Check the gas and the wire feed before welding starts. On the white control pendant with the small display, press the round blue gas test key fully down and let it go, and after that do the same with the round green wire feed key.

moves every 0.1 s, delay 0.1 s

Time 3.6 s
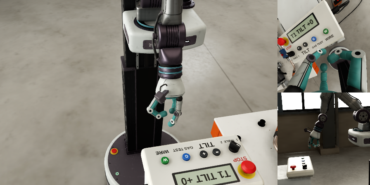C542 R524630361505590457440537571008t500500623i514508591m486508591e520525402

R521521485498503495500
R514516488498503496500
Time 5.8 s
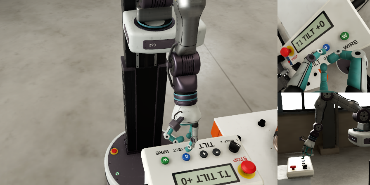C542 R532641352508588454447543573008t500500623i514508591m486508591e524535394

R499504498
R499504498
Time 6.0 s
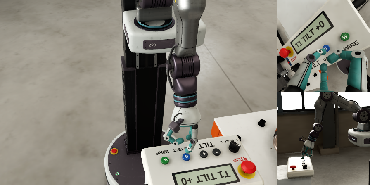C542 R532642351508588454447543573008t500500623i514508591m486508591e524536394

R499504498
R498504499500501500500
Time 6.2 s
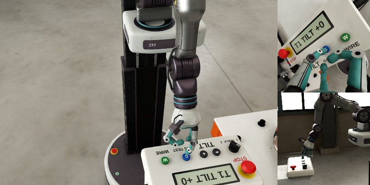C542 R532643351508588454447543573008t500500623i514508591m486508591e524537393

R498504500
R499504500
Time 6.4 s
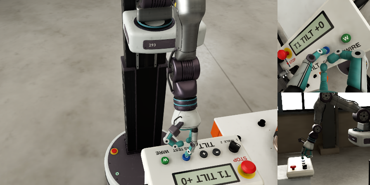C542 R532644350508588454448543573008t500500623i514508591m486508591e524538393

R499505501500500500500
R499505501
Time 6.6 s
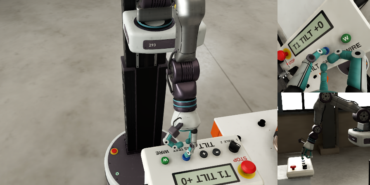C542 R532645350508588454448543574008t500500623i514508591m486508591e524539392

R499504501
R499504500
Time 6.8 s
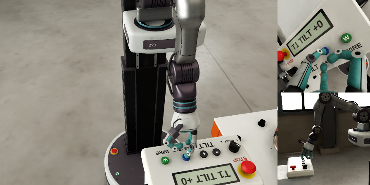C542 R532646350508588454448543574008t500500623i514508591m486508591e524540392

R499504500
R499500501
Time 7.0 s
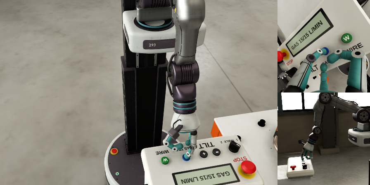C542 R532647350508588454448543573008t500500623i514508591m486508591e524540392

hold
R499500500
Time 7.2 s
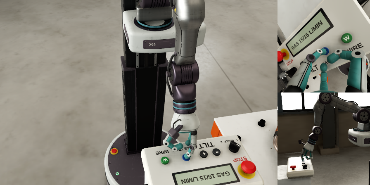C542 R532647351508588454448543573008t500500623i514508591m486508591e524540392

R499500500
hold
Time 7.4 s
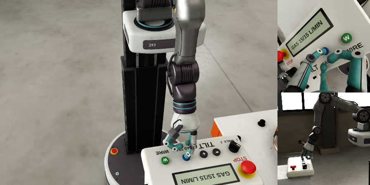C542 R532647351508588454448543573008t500500623i514508591m486508591e524540392

hold
R498493500
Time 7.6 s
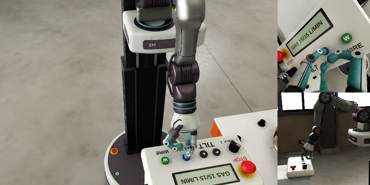C542 R532647351508588454448543573008t500500623i514508591m486508591e524540392

R495487500500501500500
R487486498500503500500
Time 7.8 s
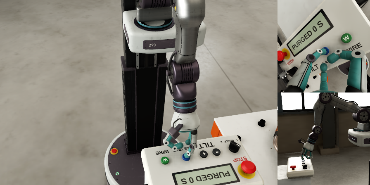C542 R531644350508588454448543574008t500500623i514508591m486508591e524538393

R478489497500506500500
R471494495500507500500
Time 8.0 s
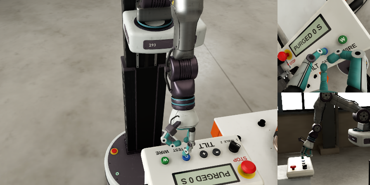C542 R528642350506588454451543576008t500500623i514508591m486508591e521536394

R469499495500508500500
R474504495500507500500
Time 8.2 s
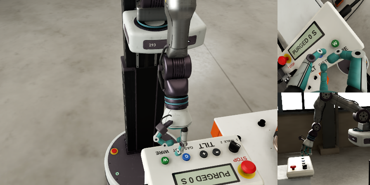C542 R522642349504588454455543578008t500500623i514508591m486508591e518536393

R481506497500505500500
R489504499
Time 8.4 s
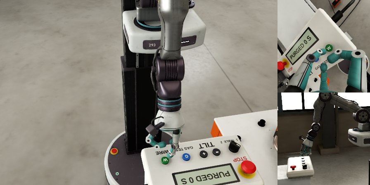C542 R518643348502589454458543580008t500500623i514508591m486508591e516537393

hold
hold
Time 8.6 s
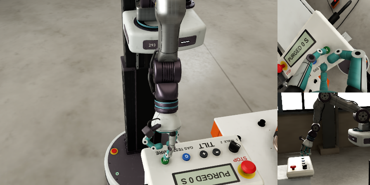C542 R517643348502589454458543580008t500500623i514508591m486508591e515537392

hold
R498500501
R498501501
R498503501
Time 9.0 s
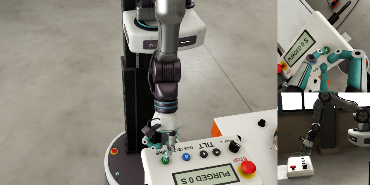C542 R517643348501589453458543580008t500500623i514508591m486508591e515538392

R499503501
R499503501
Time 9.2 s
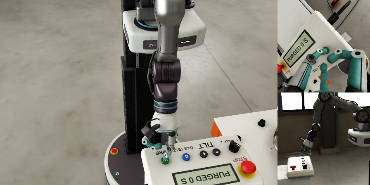C542 R517644348501589453458543580008t500500623i514508591m486508591e515538392

R499504501
R499504500
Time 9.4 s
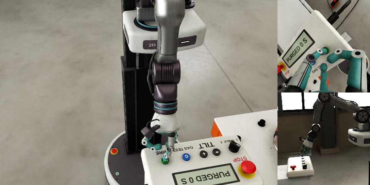C542 R517645348501589453458543580008t500500623i514508591m486508591e515539391

R499504500
R499504500
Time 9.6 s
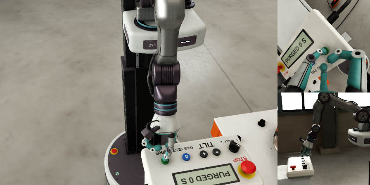C542 R517646348501589454458543580008t500500623i514508591m486508591e515540391

R499504501
R499505501
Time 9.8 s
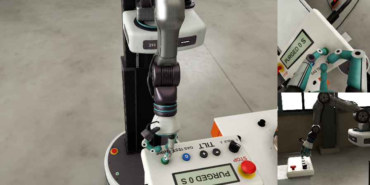C542 R517646348501588453458543580008t500500623i514508591m486508591e515540391

R499505501
R499500500
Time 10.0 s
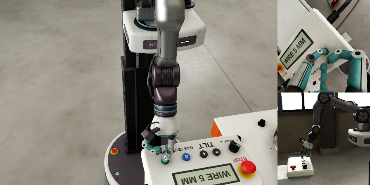C542 R517647348501588453458543580008t500500623i514508591m486508591e515541391

hold
R499500500
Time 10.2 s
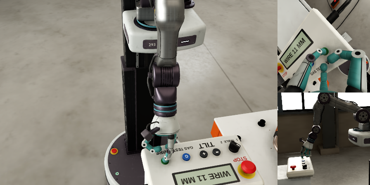C542 R517646348501588453458543580008t500500623i514508591m486508591e515540391

hold
R499500501
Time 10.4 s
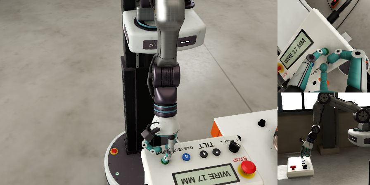C542 R517647348501588453458543580008t500500623i514508591m486508591e515540391

hold
R499499501
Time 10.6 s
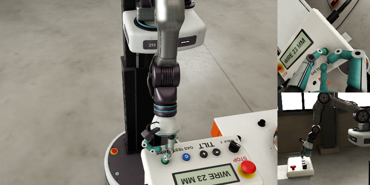C542 R517647348501588453458543580008t500500623i514508591m486508591e515540391

R499491501
R499480503
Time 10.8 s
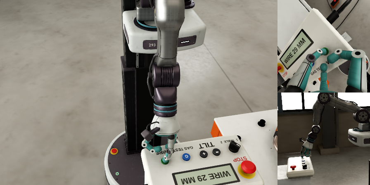C542 R517646348501589453458543580008t500500623i514508591m486508591e515539391

R499466507
R498456512501500500500
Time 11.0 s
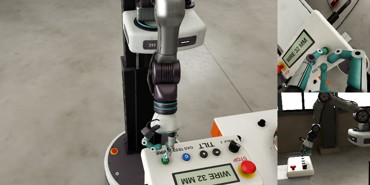C542 R517641348501588453458543580008t500500623i514508591m486508591e515534395

R498451517
R498452521
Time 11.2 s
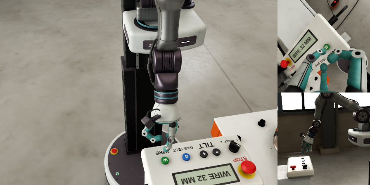C542 R516632351501589454458542580008t500500623i514508591m486508591e515525401

R498458524501500500500
R497465524
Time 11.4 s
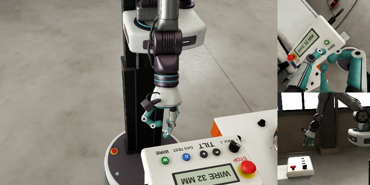C542 R516622355501589454458542580008t500500623i514508591m486508591e515518409

R498473520
R498481515501500500500
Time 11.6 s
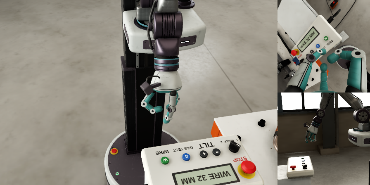C542 R516615360501589454458542581008t500500623i514508591m486508591e514513415

R499490508
hold
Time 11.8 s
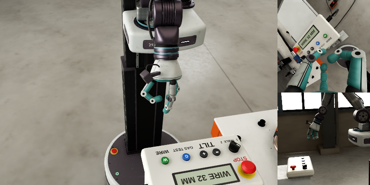C542 R516612363501589455458542581008t500500623i514508591m486508591e514511418

hold
hold
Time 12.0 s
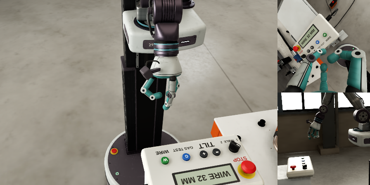C542 R516612363501589455458541581008t500500623i514508591m486508591e514511418

hold
hold
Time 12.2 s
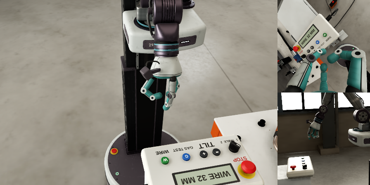C542 R516612363501589455458541581008t500500623i514508591m486508591e514511418

Rt500496501i501501503m499501503
Rt500480506i507504517m493504517
Rt500456507i524514531m476514531
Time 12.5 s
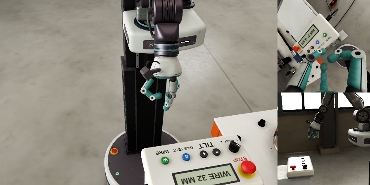C542 R516612363501589455458541581013t500495625i515509596m485509596e514511418

Rt500442500i536521529m464521529
Rt500455496i539522515m461522515
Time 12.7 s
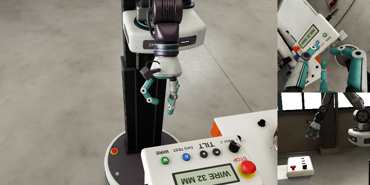C542 R516612363501589455458541581064t500461630i533519620m467519620e514511418

Rt500470493i526515503m474515503
hold
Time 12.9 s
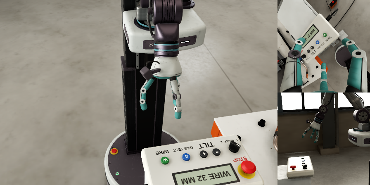C542 R516612363501589455458541581113t500438626i555532624m445532624e514511418

hold
Rt500498499
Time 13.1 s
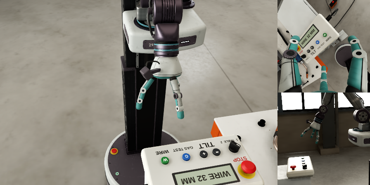C542 R516612363501589455458541581119t500432624i559534623m441534623e514511418

hold
hold
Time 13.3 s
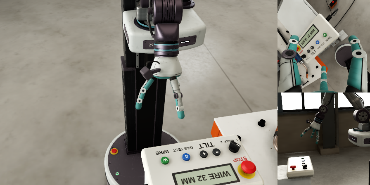C542 R516612363501589455458541581119t500431624i559534623m441534623e514511418

hold
hold
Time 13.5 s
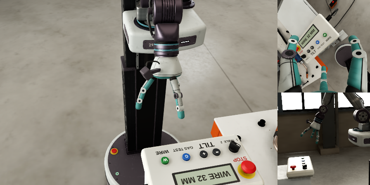C542 R516612363501589455458541581119t500431623i559534623m441534623e514511418

hold
hold
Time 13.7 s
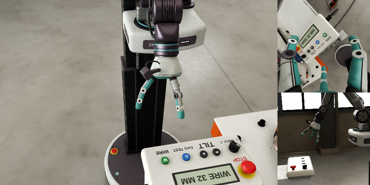C542 R516612363501589455458541581119t500431623i559534623m441534623e514511418

done
